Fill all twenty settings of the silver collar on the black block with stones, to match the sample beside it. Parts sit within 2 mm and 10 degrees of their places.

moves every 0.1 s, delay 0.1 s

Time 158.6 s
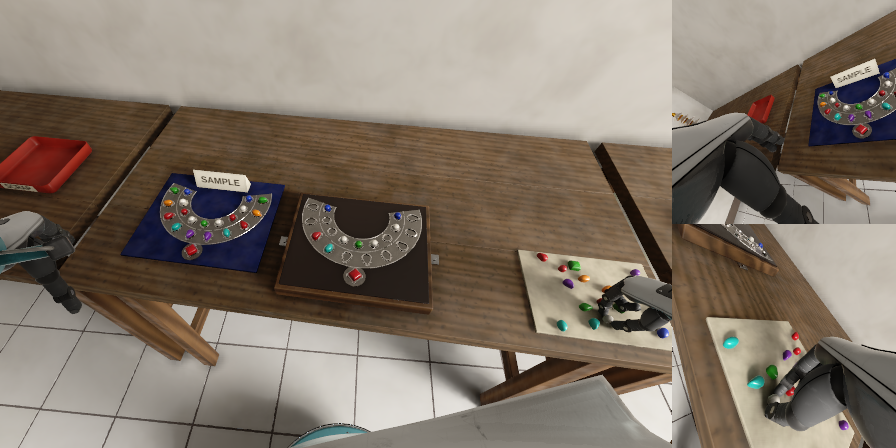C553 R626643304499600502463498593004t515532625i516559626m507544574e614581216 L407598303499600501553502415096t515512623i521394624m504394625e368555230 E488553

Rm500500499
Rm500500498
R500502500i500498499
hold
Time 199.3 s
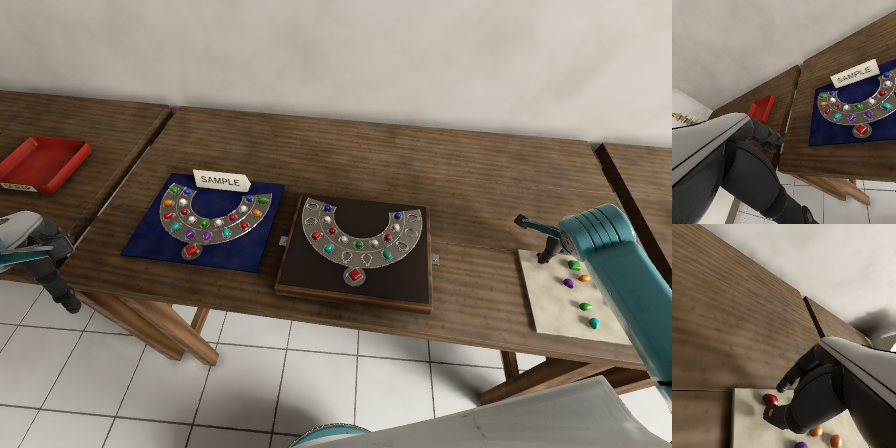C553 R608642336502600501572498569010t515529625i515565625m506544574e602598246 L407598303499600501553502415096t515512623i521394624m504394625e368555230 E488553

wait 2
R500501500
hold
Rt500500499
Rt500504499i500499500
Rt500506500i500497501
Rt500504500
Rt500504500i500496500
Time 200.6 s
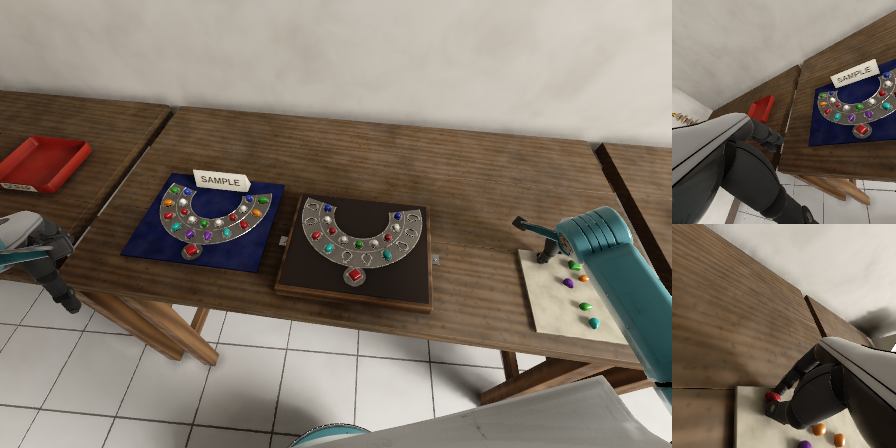C553 R608643336502600501572498569003t515534625i516559627m506544574e602599246 L407598303499600501553502415096t515512623i521394624m504394625e368555230 E488553

Rm500500498
R500502500t500502499
hold
R500502500
hold
R500501500
R500499500
R500496500
R500493500
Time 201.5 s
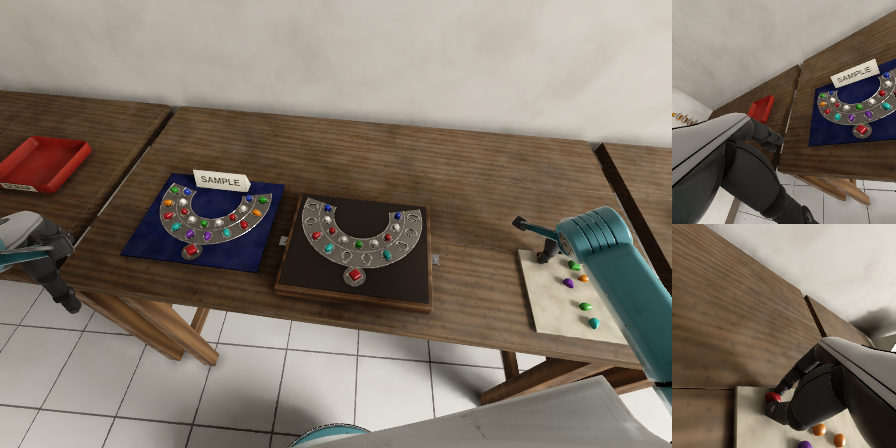C553 R608643336502600501572498569003t515533624i516560626m506544573e602599246 L407598303499600501553502415096t515512623i521394624m504394625e368555230 E488553

R500489500
R498487500
R495488501
R490491500499501500500
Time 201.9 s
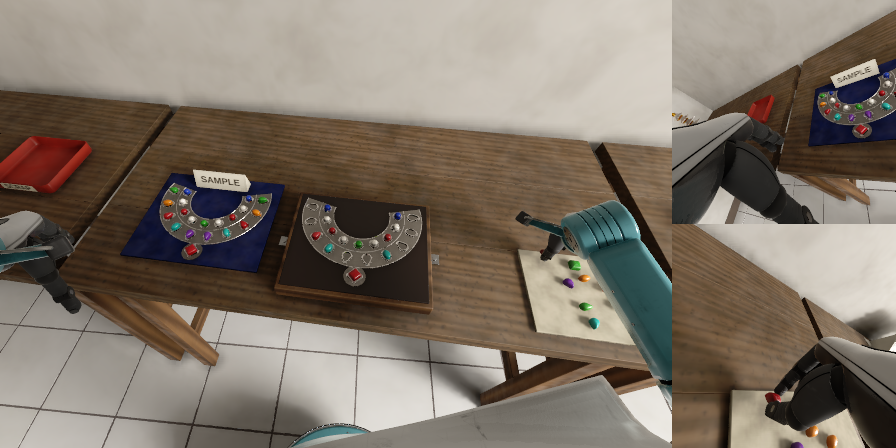C553 R608638336502600501572498569003t515533624i516560626m506544573e603598247 L407598303499600501553502415096t515512623i521394624m504394625e368555230 E488553

R478492501
R464493501
R454491502e484509513
R450489502500501500500e481510517
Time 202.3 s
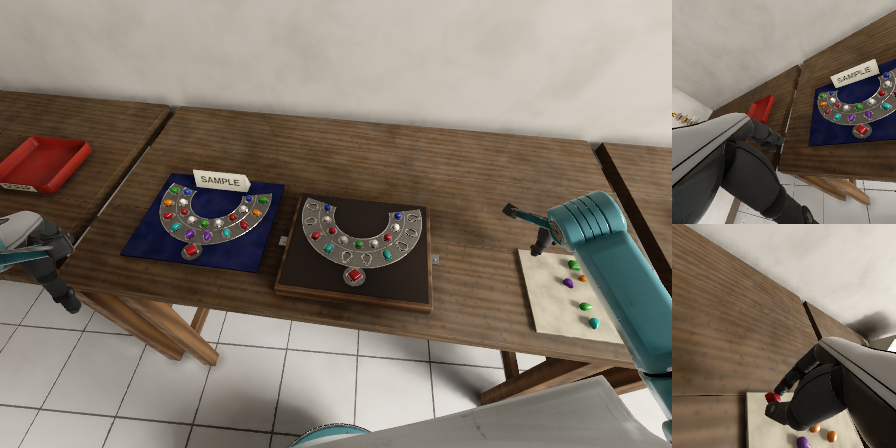C553 R597635337502600501573498569003t515533624i516560626m506544573e598601251 L407598303499600501553502415096t515512623i521394624m504394625e368555230 E488553

R448487502
R447488502
R447488502
R448489502
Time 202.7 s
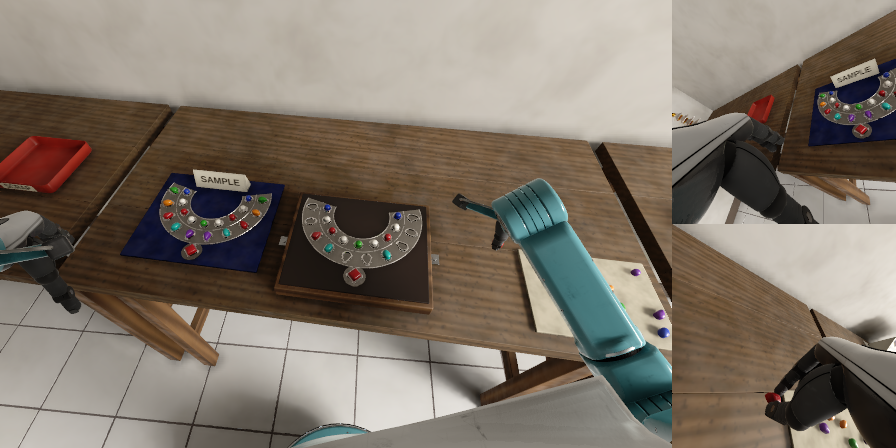C553 R575630337502600501573498568003t515533624i516560626m506544573e586605259 L407598303499600501553502415096t515512623i521394624m504394625e368555230 E488553

R448492502500500501500
R447497502500501501500e466504518
R447500502e466502517
R449502502
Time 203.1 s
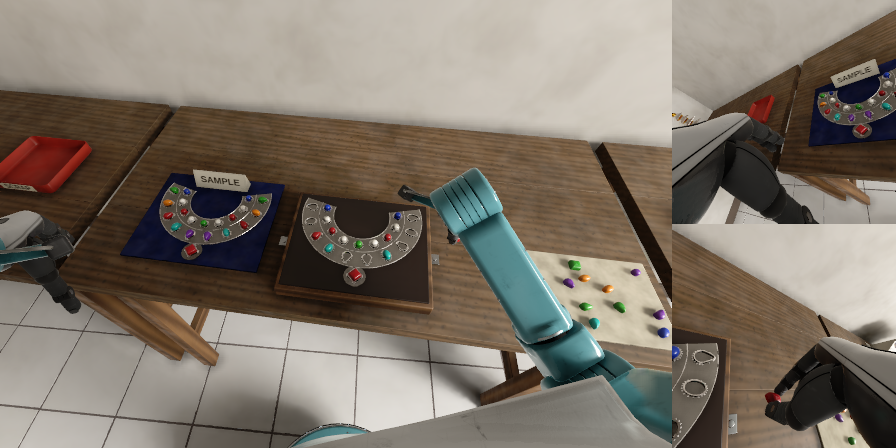C553 R553627338501600501574498567003t515533624i516560626m506544573e572607267 L407598303499600501553502415096t515512623i521394624m504394625e368555230 E488553

R457504501
R466506501
R479508500
R488508500
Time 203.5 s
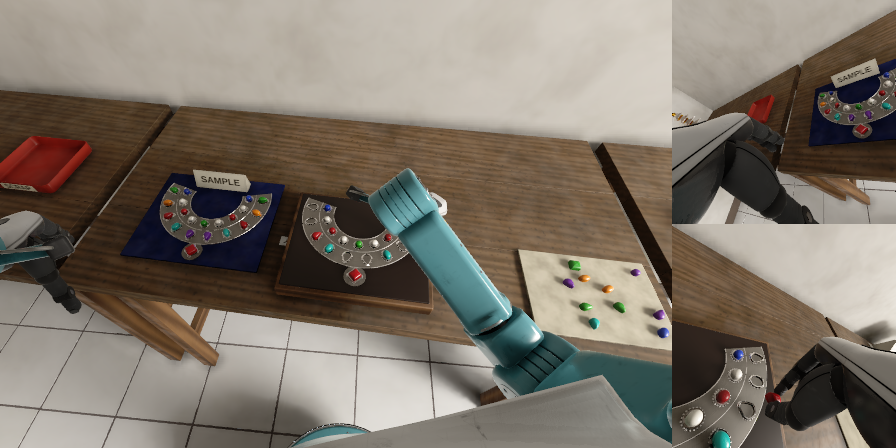C553 R536629339501600501574498567003t515533624i516560626m506544573e561607270 L407598303499600501553502415096t515512623i521394624m504394625e368555230 E488553

R495505500
hold
hold
hold
hold
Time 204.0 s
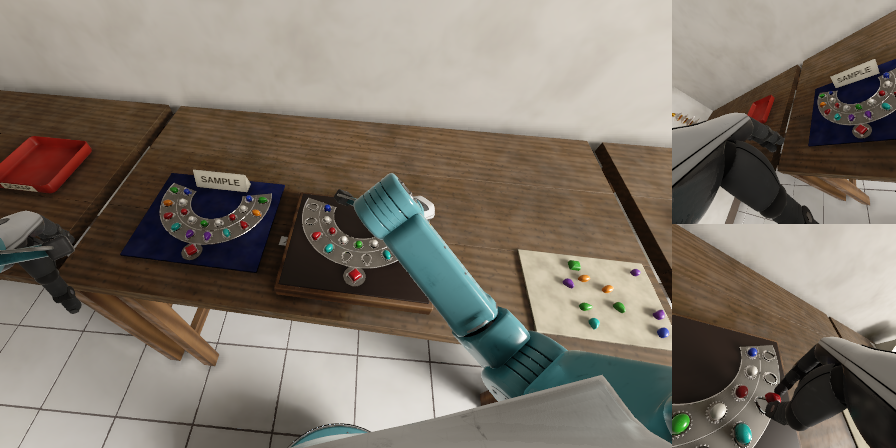C553 R534631339501600501574499567003t515533624i516560626m506544573e560608270 L407598303499600501553502415096t515512623i521394624m504394625e368555230 E488553

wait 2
R500505500
R500508500
R500509500
R500508500
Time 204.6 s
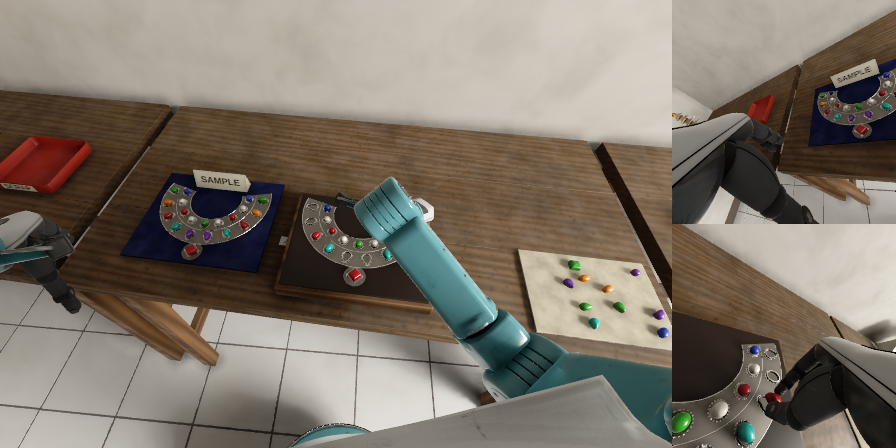C553 R534633339501600501574499567003t515533624i516560626m506544573e560608269 L407598303499600501553502415096t515512623i521394624m504394625e368555230 E488553

R500506500
R500505500
R500504500
R500503500
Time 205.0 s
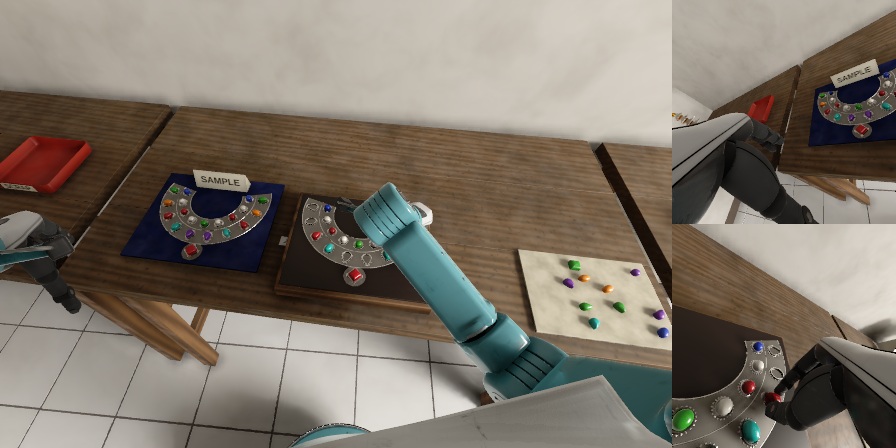C553 R534635339501600501574499567003t515533624i516560626m506544573e561608268 L407598303499600501553502415096t515512623i521394624m504394625e368555230 E488553

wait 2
Rt500501500i500499500
R500500500t501500500i500500501
Rt500499500i500501500
R500499500t500498500i500502500
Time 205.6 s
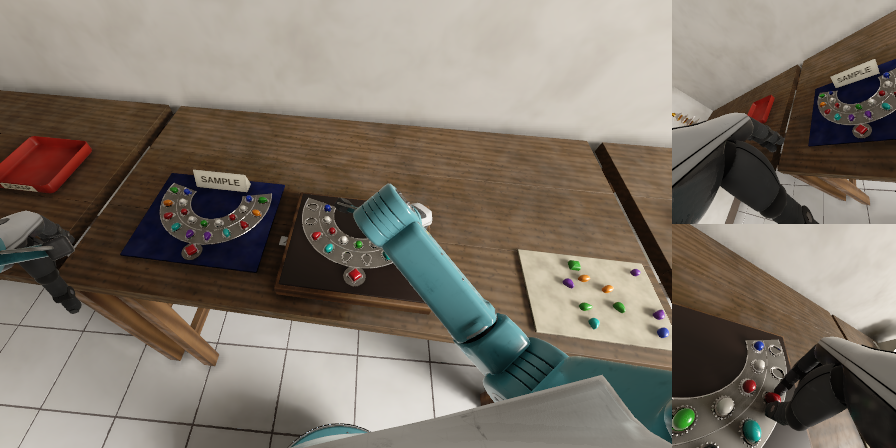C553 R534635339501600501574498567004t515533625i516560627m506544572e561608268 L407598303499600501553502415096t515512623i521394624m504394625e368555230 E488553

R500496500t500497500i500503499
R501492500t500497500i500504500
R505487499500504500500t500497500i499505500m500500501
R512483496500509500500i499504500
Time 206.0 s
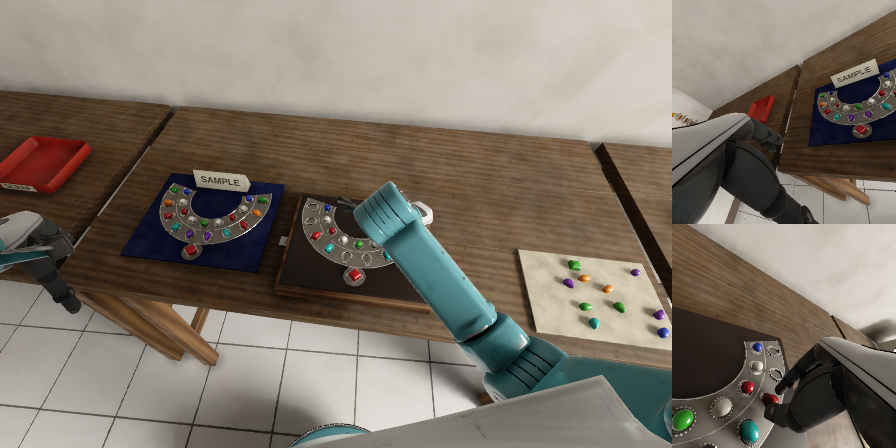C553 R534633339501600501574499567008t515530625i516563626m506544572e560608268 L407598303499600501553502415096t515512623i521394624m504394625e368555230 E488553

R527484492500513500500i499502500e496503494
R542488488500517500500m500500501e491506482
R551494485500519500500e491507477
R553498484500520499500i500500499e496505480
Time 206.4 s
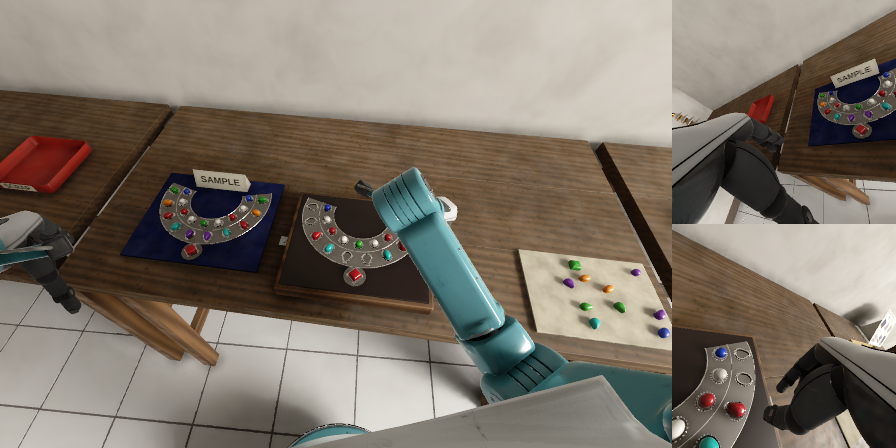C553 R547627335500600501586499550011t515528625i515565626m506544574e558610263 L407598303499600501553502415096t515512623i521394624m504394625e368555230 E488553

R553501484499519499500e501504484
R553501484499519499500e502503488
R553500484500519499500e504502491
R554500484500520499500e505501494
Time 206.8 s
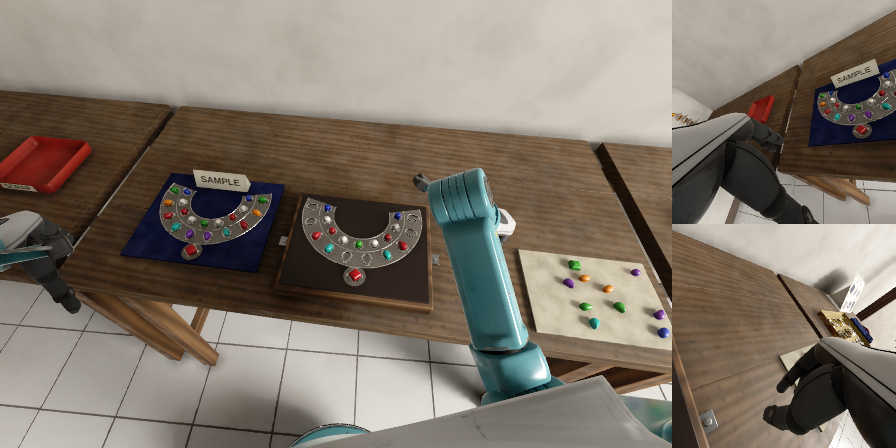C553 R570627328501600500597499525011t515528625i515565625m506544574e559611257 L407598303499600501553502415096t515512623i521394624m504394625e368555230 E488553

R554500485500520499500e507500498
R553500485500519499500e509500501
R553500485500519499500e511499503
R553500485500519499500
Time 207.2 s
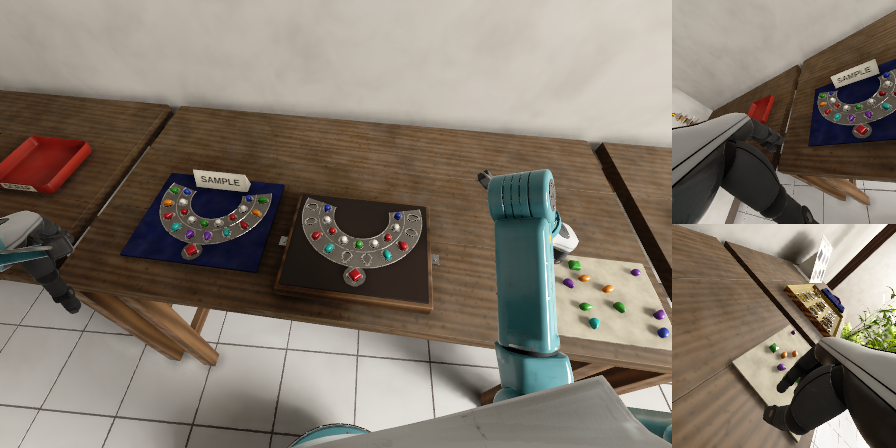C553 R592627322501600500600499497011t515528625i515565625m506544574e562611257 L407598303499600501553502415096t515512623i521394624m504394625e368555229 E488553

R553500485500519499500
R553500485500519499500
R553500485500519500500
R553500484500519500500
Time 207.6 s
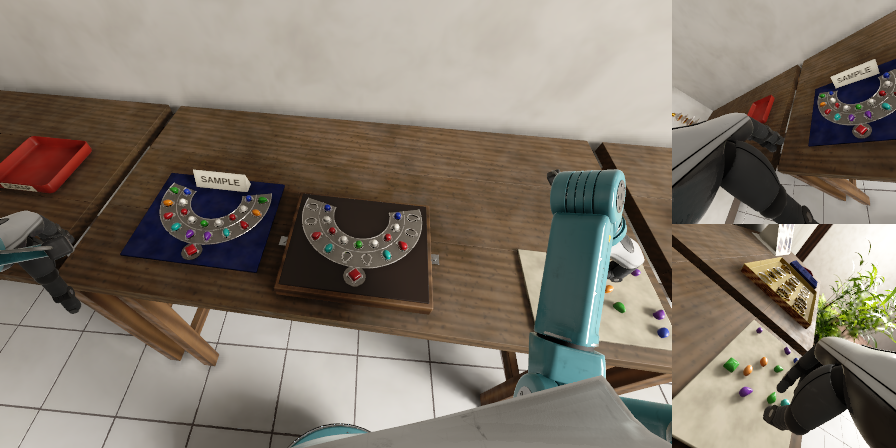C553 R614627315501600500595499469011t515528625i515565625m506544574e569609261 L407598303499600501553502415096t515512623i521394624m504394625e368555230 E488553

R553499484500519499500
R553500485500519499500e515491520
R552503485500518499500e507489528
R549507486499517499500e504487530
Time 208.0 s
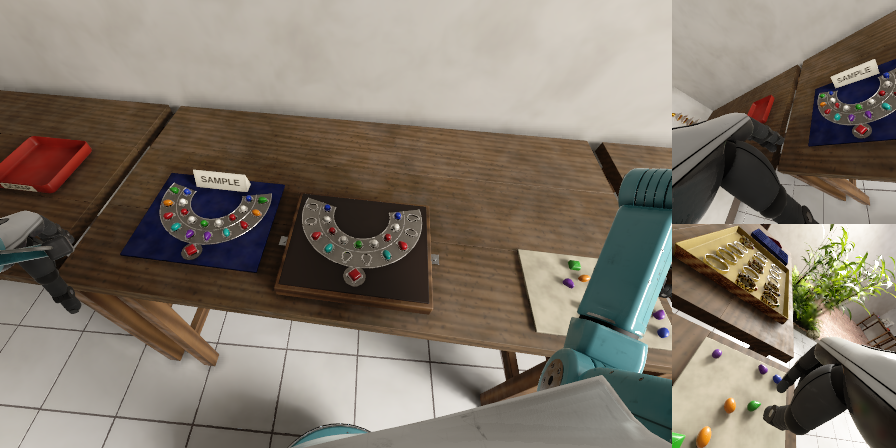C553 R637627309501600500583499444011t515528625i515565625m506544574e576606269 L407598303499600501553502415096t515512623i521394624m504394625e368555230 E488553

R536511489499514499500e503488525
R521514494500510499500e499492517
R508511497e497496509
Re498499503
